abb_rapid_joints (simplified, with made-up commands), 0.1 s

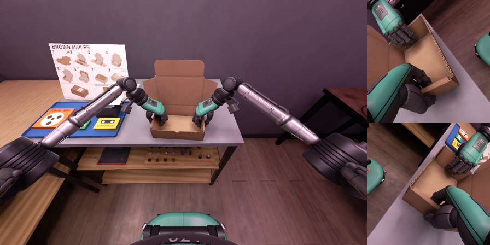R joints 61 33 -55 84 81 -80 -51, 518 -99 838, -1 -14 -99, 1 99 -14, 4, tips 16 48 123, 21 67 125, 5 66 123, -12 65 121, -27 85 110. L joints 59 36 -52 83 81 -79 -54, 532 132 831, 1 13 -99, -5 99 13, 15, tips 16 -35 123, 21 -63 124, 5 -66 124, -12 -67 121, -27 -64 109. Torso joints 236. Base. Head 0 41. Camera 141 0 1285, 66 0 -75, 0 -100 0
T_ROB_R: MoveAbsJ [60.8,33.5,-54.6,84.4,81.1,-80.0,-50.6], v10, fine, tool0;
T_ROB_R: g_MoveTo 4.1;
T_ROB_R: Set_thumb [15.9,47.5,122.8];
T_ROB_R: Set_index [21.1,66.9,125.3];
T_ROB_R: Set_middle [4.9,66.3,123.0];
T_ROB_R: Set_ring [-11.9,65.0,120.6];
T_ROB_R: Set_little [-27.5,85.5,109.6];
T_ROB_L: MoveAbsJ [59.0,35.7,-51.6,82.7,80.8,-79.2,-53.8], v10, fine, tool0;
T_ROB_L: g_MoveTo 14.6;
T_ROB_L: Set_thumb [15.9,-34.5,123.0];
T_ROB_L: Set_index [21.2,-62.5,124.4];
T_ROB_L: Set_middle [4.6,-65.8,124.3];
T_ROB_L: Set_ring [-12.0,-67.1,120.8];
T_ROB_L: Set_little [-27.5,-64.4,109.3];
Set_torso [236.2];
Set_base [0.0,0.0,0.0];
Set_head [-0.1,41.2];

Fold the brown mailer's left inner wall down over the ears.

T_ROB_R: MoveAbsJ [60.9,33.4,-54.6,84.4,81.1,-80.1,-50.6], v10, fine, tool0;
T_ROB_R: g_MoveTo 0.4;
T_ROB_R: Set_thumb [14.2,68.6,111.7];
T_ROB_R: Set_index [20.4,52.5,121.2];
T_ROB_R: Set_middle [4.7,60.7,120.8];
T_ROB_R: Set_ring [-11.5,61.2,119.6];
T_ROB_R: Set_little [-27.4,85.5,109.6];
T_ROB_L: MoveAbsJ [59.1,35.6,-51.9,82.6,80.5,-79.4,-53.5], v20, fine, tool0;
T_ROB_L: g_MoveTo 0.0;
T_ROB_L: Set_thumb [18.4,-60.4,111.3];
T_ROB_L: Set_index [20.7,-51.3,120.7];
T_ROB_L: Set_middle [4.4,-61.2,122.9];
T_ROB_L: Set_ring [-12.0,-66.2,120.6];
T_ROB_L: Set_little [-27.6,-64.3,109.3];
